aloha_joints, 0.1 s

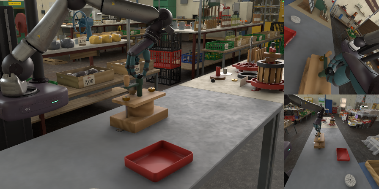R joints -54 42 -14 63 -6 110 154, 425 303 202, 0 0 -100, -42 -91 0, 25, tips 15 26 125, 24 66 126, 7 66 125, -10 41 66, -21 39 60. Torso joints 598. Base. Camera 1155 -554 446, -62 74 -28, 77 64 -1
[-0.937, 0.733, -0.251, 1.095, -0.098, 1.917, 2.696, 0.26, 0.015, 0.026, 0.125, 0.024, 0.066, 0.126, 0.007, 0.066, 0.125, -0.010, 0.041, 0.066, -0.021, 0.039, 0.060, 0.598, 0.000, 0.000, 0.000]

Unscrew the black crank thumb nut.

[-0.937, 0.733, -0.251, 1.096, -0.098, 1.917, 2.697, 0.09, 0.016, 0.038, 0.121, 0.023, 0.061, 0.124, 0.006, 0.062, 0.124, -0.010, 0.041, 0.065, -0.021, 0.039, 0.059, 0.598, 0.000, 0.000, 0.000]
